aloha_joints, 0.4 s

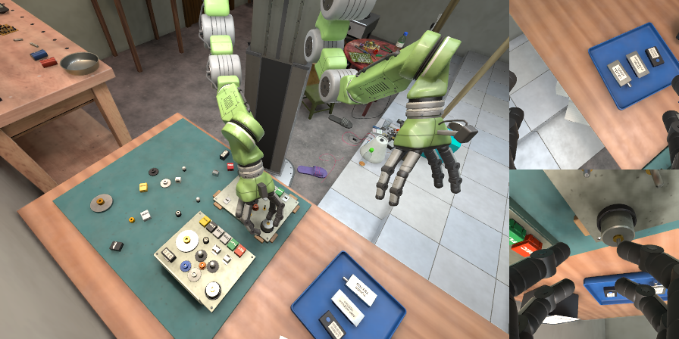R joints -33 16 47 41 34 -86 -82, 608 187 922, 36 41 -84, -76 65 0, 39, tips 18 -28 147, 18 27 147, -18 27 146, -18 -26 146. L joints 31 -17 83 74 41 -124 135, 508 470 1120, 53 36 -77, 56 -83 0, 126, tips 18 74 147, 18 -74 147, -18 -74 147, -18 74 147. Torso joints 716. Base. Camera 886 219 1518, -58 -16 -80, -35 93 8
[0.549, -0.300, 1.448, 1.291, 0.722, -2.162, 2.358, 1.00, 0.018, 0.074, 0.147, 0.018, -0.074, 0.147, -0.018, -0.074, 0.147, -0.018, 0.074, 0.147, -0.569, 0.287, 0.812, 0.715, 0.598, -1.495, -1.437, 0.31, 0.018, -0.028, 0.147, 0.018, 0.027, 0.147, -0.018, 0.027, 0.146, -0.018, -0.026, 0.146, 0.716, 0.000, 0.000, 0.000]

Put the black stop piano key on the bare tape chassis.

[0.550, -0.299, 1.447, 1.290, 0.722, -2.162, 2.358, 1.00, 0.018, 0.074, 0.147, 0.018, -0.074, 0.147, -0.018, -0.074, 0.147, -0.018, 0.074, 0.147, -0.418, 0.282, 0.821, 0.715, 0.588, -1.500, -1.412, 0.31, 0.018, -0.027, 0.147, 0.018, 0.028, 0.147, -0.018, 0.026, 0.147, -0.018, -0.027, 0.146, 0.716, 0.000, 0.000, 0.000]
